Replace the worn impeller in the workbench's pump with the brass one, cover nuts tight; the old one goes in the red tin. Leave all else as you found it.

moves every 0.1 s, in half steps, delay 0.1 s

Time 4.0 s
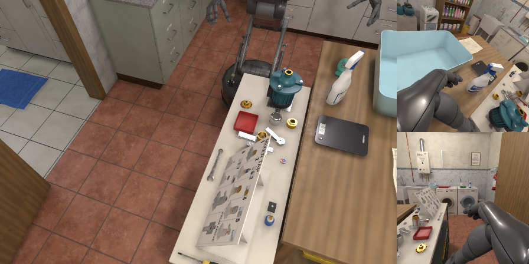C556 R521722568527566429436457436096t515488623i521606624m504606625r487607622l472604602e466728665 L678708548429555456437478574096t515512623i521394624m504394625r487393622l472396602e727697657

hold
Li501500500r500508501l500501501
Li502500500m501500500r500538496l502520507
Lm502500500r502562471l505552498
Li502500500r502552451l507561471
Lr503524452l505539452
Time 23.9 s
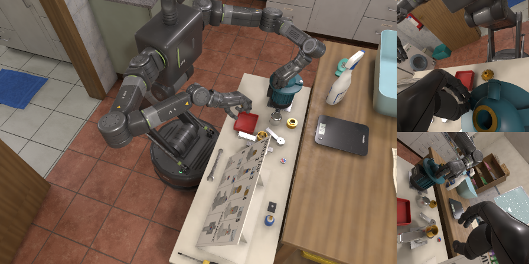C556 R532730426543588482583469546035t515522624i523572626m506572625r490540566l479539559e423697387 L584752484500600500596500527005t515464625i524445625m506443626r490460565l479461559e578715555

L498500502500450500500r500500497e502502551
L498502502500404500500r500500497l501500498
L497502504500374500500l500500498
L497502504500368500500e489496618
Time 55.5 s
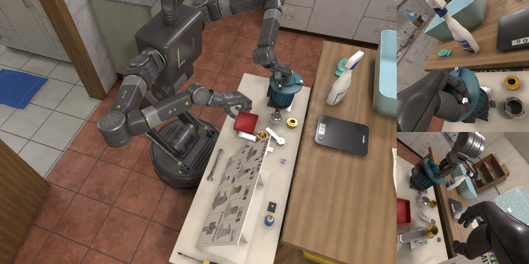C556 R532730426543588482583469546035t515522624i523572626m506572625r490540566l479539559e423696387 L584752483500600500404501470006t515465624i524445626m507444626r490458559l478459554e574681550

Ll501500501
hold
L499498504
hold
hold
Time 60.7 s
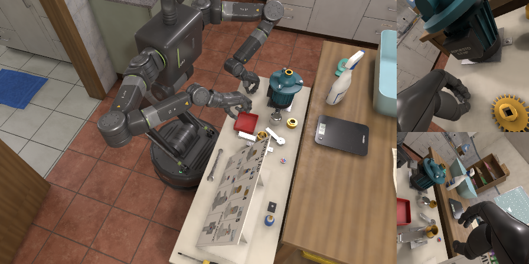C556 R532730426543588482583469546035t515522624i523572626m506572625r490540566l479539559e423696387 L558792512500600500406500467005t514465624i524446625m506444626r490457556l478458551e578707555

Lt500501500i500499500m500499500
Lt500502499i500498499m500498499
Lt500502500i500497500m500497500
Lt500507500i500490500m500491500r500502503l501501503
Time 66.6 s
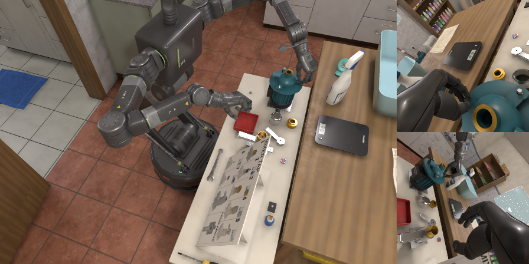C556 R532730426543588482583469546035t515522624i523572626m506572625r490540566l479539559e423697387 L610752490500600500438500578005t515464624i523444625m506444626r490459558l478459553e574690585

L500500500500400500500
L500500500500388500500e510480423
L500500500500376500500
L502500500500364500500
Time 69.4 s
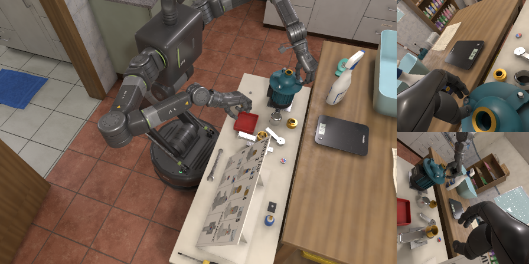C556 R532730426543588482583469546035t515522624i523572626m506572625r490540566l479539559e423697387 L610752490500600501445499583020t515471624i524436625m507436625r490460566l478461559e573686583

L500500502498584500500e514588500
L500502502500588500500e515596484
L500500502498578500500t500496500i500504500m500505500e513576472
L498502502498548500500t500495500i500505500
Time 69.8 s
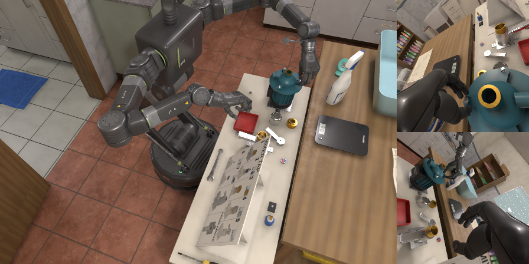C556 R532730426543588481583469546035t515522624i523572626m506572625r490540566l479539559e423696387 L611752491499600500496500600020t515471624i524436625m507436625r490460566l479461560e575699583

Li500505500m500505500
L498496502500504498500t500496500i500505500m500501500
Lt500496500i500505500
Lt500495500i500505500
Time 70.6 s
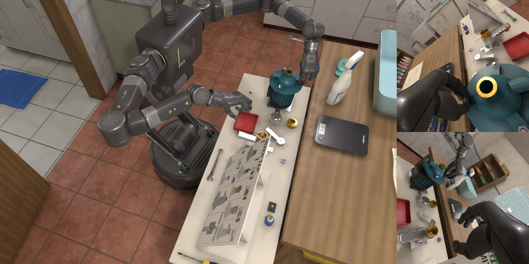C556 R532730426543588482583469546035t515522624i523572626m506572625r490540566l479539559e423696387 L610752491500600500510500600007t515464624i524444625m507441625r490460565l479461558e576705581

L500498502500428500500r500500497
L498498502500412500500l500499498
L498500500500410500500i499504499r500499498
L500500500500410500500t500495499r500499498l500499498e496460501
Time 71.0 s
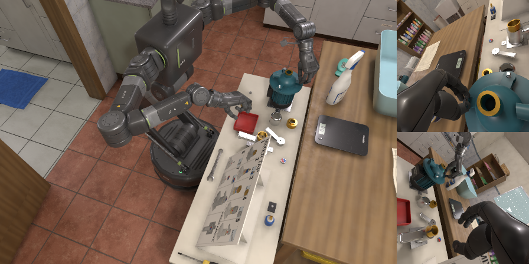C556 R532730426543588482583469546035t515522624i523572626m506572625r490540566l479539559e423696387 L610752491500600500466500594005t515463624i524444625m507442625r490460562l479460556e575700585

Re502502500 L500500500500408500500t500494498m499503499r500499498
L500498500500402500500r500499498l500499498
L500502500500396500500t501494498i499505498e510482447
L502500500500386500500r499499499
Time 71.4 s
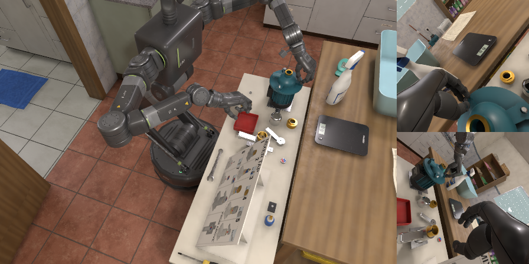C556 R532730426543588482583469546035t515522624i523572626m506572625r490540566l479539559e423696387 L610752490499600500419499558004t514462624i524444626m506443625r490458559l478459553e575695583

L504500501500376500500
L504500503500364500500e509488380
L504502503502360500500
L502502502502360500500i500501500r500500499
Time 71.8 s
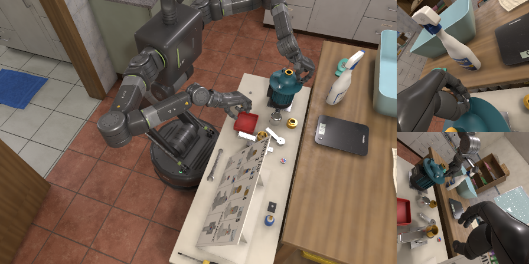C556 R532730426543588482583469546035t515522624i523572626m506572625r490540566l479539559e423696387 L611752490500600499402500482002t514463624i523447624m506444624r490458559l478459553e577692567

L499506504502362502500m500501500e487504376
L499506504502362502500i500499501e473478374
L499504504502362502500m500502499e465476377
L499502504502388500500e469492404
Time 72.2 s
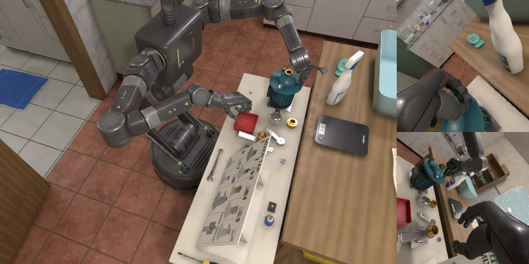C556 R532730426543588482583469546035t515522624i523572626m506572625r490540566l479539559e423696387 L611752490500600500452500412000t513462623i523448625m506445624r490458558l478459553e575691544

L499502504500430502500
L499504504500468502500
hold
hold
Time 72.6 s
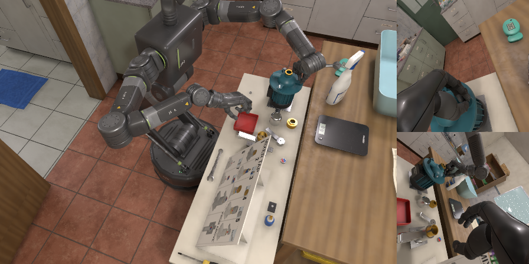C556 R532730426543588482583469546035t515522624i523572626m506572625r490540566l479539559e423696387 L611752490501600500493500400000t512462623i523449624m506444624r490458558l478459553e572690532

hold
L499502504500506502500t502497499m500501500
L499500504500518502500t501499500i500499500
L499500504500560502500t500501500m500499500
L500498502500602502500t500501500i500498500m500498500e514460567
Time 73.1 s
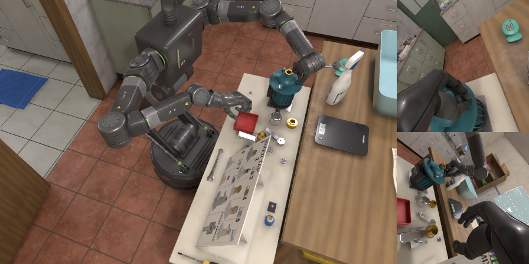C556 R532730426543588482583469546035t515522624i523572626m506572625r490540566l479539559e423697387 L611752490501600501489501401001t512462623i523449624m506445624r490458558l478459553e572690532

L498498502499630504500t501501500i500498500m500497500
L496498501500636502500t501502500i500497500m500497500e512456605
L496500501500638502500t501506500i500491500m500494500r500501502l500501501
L496500501500638502500t501507500i501491501r500500503l501502503e507484621
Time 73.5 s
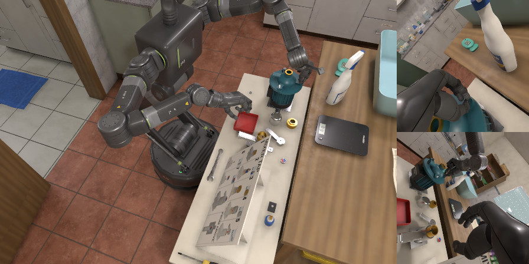C556 R532730426543588482583469546035t515522624i523572626m506572625r490540566l479539559e423696387 L611752490500600500426500433006t513465624i523446624m506442624r490458558l478459553e574682547

L496500501500638502500t502506500i501493501m500496501r500500504
L496498501498634500500t501502501i501496501r500500503l501501503e498512625
L498498502498624500500l500501502
L498496502498610500500i500499500r500500502l500500502
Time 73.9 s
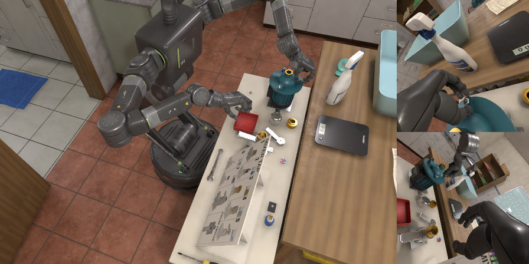C556 R532730426543588482583469546035t515522624i523572626m506572625r490540566l479539559e423696387 L611752490500600501401499516020t514472624i524437625m506436625r490459562l479461556e575681570

L500496502498600500500t500499500r500500502l500500502e494524562
L500498502498592502500
L502498502498586502500r500501501l500500501
L500498500498582502500r500501501e505548519
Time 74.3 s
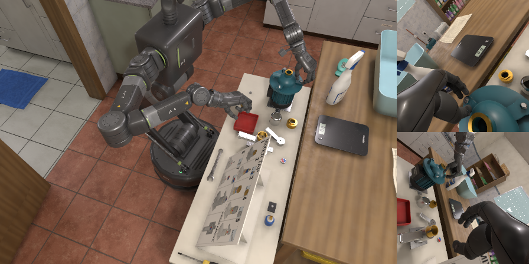C556 R532730426543588482583469546035t515522624i523572626m506572625r490540566l479539559e423696387 L610752491500600501433499574020t515471625i524436625m506436625r490459565l478461559e573685583

L500498500498582500500e509574506
L500500502500586500500r500500501e513590494
L500502502500588500500t500498500i500501500m501501500e514588474
L500502502498568500500t500494500i500505500m501505500
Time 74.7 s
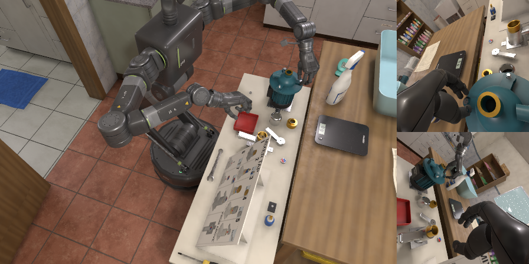C556 R532730426543588482583469546035t515522624i523572626m506572625r490540566l479539559e423696387 L610752490500600501480499598020t515471625i524436625m506436625r490460566l478461559e575697584

L498500500498536500500m500505500
Lt500494500i500505500m500505500
Lt500499500i500505500m500500499
Li500505500m500498500
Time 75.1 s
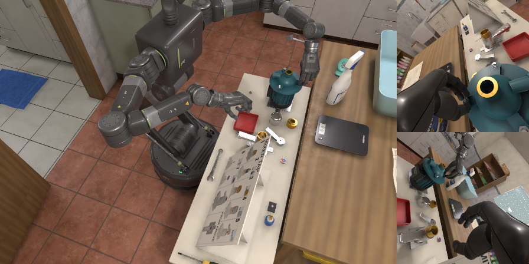C556 R533730426543588482583469546035t515522624i523572626m506572625r490540566l479539559e423696387 L610752490499600500510500599010t514466625i524441625m506441625r490459566l478461559e576705580

Li500506500
Lt501493498i499501499m500503499r500500499
Lt501492498r500500497l501499498
L500498502500476498500i499501498
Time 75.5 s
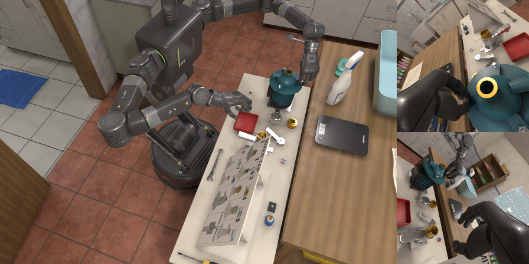C556 R532730426543588482583469546035t515522624i523572626m506572625r490540566l479539559e423696387 L610752490499600500510500599008t514466625i524445626m506440625r490459566l478461559e576704580

L500498502500444498500t501494499r500500497l501499497
L500498502500418500500r500499497
L498498500500410500500m500502500e492466523
L498498500500410500500i499504499l500500499
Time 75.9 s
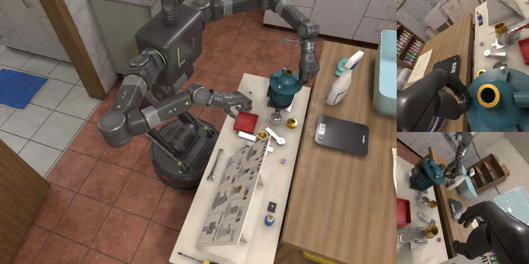C556 R532730426543588482583469546035t515522624i523572626m506572625r490540566l479539559e423696387 L610752491500600501481499598006t515464625i524443625m507442625r490459562l479460556e575702585

L500500500498410500500t501494498m499503499r500500499l500500499e499462492
L500500500498406500500t501493498i499504499r500500498l500500498
L500500500500400500500l500499498
L502500500500394500500m500503499r500499498
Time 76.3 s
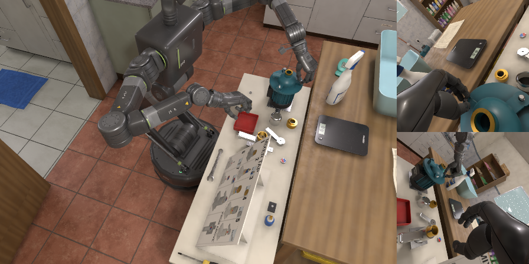C556 R532730426543588482583469546035t515522624i523572626m506572625r490540566l479539559e423697387 L610752491500600500430500572005t514463625i524444625m506442625r490459560l479460554e575695585

L502500498500382500500e512480413
L502500500500372500500
L502500500500362500500
L502504502502360500500e500502370
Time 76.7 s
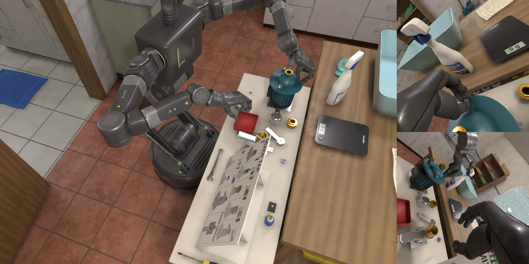C556 R532729426543588481583469546035t515522624i523572626m506572625r490540566l479539559e423696387 L610752490500600499400500506002t514462624i523446625m506444624r490458558l478459553e577692571

L502504502502360502500t502494498e492504369
Re500504500 L502506502502362502500e478480371
L501506504502360502500e467472373
L501504504502368500500e464484385
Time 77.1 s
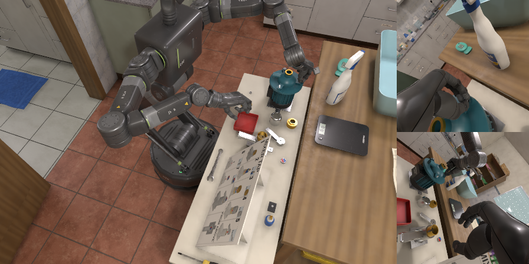C556 R532730426543588482583469546035t515522624i523572626m506572625r490540566l479539559e423696387 L611752490500600499432500426000t512461624i523448624m506445624r490458558l478459553e576691548

L501504504500404500500
L501504504500448502500t503496499
L501504504498486502500t501499500i500499500m500501500
L499502504498512502500t500501500m500500499
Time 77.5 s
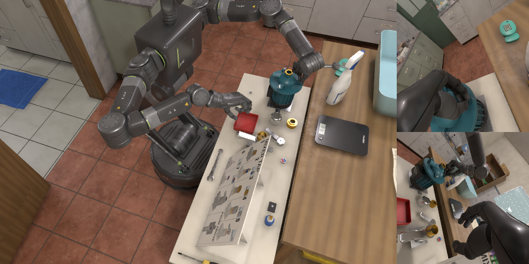C556 R532730426543588482583469546035t515522624i523572626m506572625r490540566l479539559e423697387 L611752490501600501490501400000t512460623i523448624m506444624r490458558l478459553e572690532

L500500502498556502500t501502500i500499500m500499500
L500500502500600502500t501502500i500498500m500497500e512458567
L498498502500630502500t501503500i500497500m500497500
L495500503500638502500t502507500i500494500m500494500r500500501l500500501
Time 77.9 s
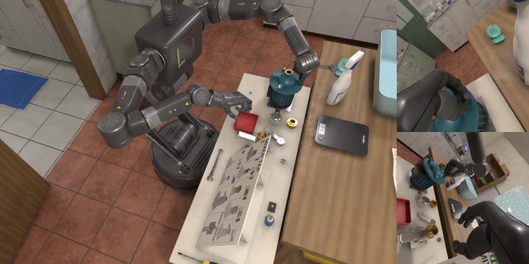C556 R532730426543588482583469546035t515522624i523572626m506572625r490540566l479539559e423697387 L611752490501600500462500408003t511463623i523447624m506443624r490458558l478459553e573686538

L496498501500640502500t503507501i501492501m500495501r500501504e512474617
L496498501500638500500t503506501i501493502m500496501r500501505l500500502
L496498501500638500500t502502501r500501505l501502503e501494620
L496500501498636500500i500498500r500501503l501502503
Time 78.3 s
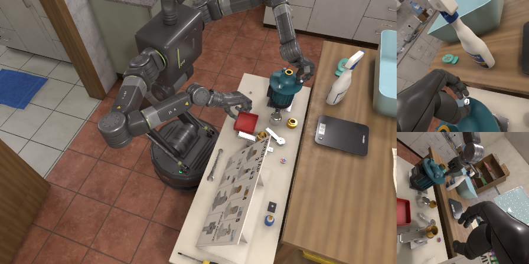C556 R532730426543588482583469546035t515522624i523572626m506572625r490540566l479539559e423697387 L611752490500600500404500472017t514470624i523439625m506437625r490459562l478459554e575681559

L498498502498624500500i500499500r500500502l501501503
L498496502498612500500r500500501l500500502e492522586
L500496502498600502500r500500501l500500502
L500498500498590502500m500499500
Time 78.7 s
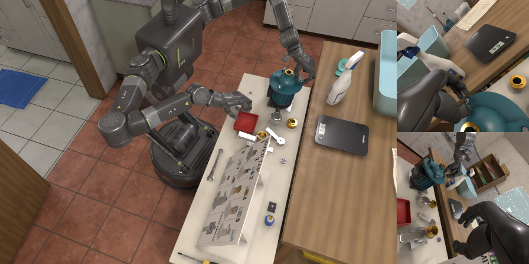C556 R532730426543588482583469546035t515522624i523572626m506572625r490540566l479539559e423697387 L610752491500600501414500552019t515471625i524436625m506437625r490459565l479461558e574684578

L502498500498586502500
L500500500498582500500
Re500500498 L502500502498584500500e511566506
L500500502500586500500e513586492
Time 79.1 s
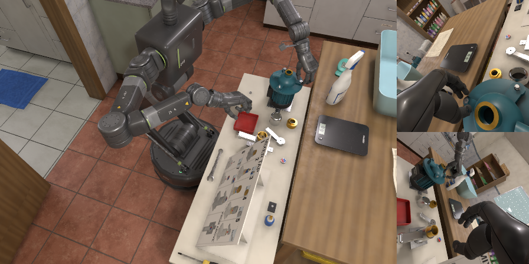C556 R532730426543588482583469546035t515522624i523572626m506572625r490540566l479539559e423697387 L610752490500600500456500590020t515471625i524436625m506436625r490460566l479461559e574689584

L499502504500588500500t500497500i500501500m500501501e514590476
L498500502498564500500t500494500i500505500m500504501
L498500500498534500500t500494500m500505500
Lt500494500i500505500m500506500
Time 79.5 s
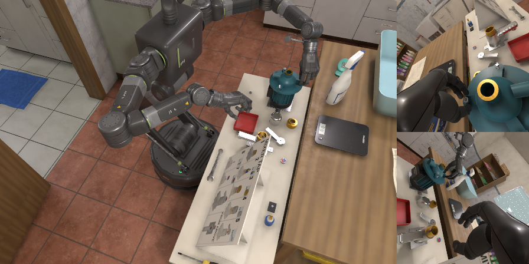C556 R533730426543588482583469546035t515522624i523572626m506572625r490540566l479539559e423697387 L610752491499600500506500600016t515468625i524438625m506437626r490460566l479461559e576704581

Li500505500m500506500
Lt500500499i500505500m500505500
Li500506500m500500499
Lt501496499i500502500m500503499
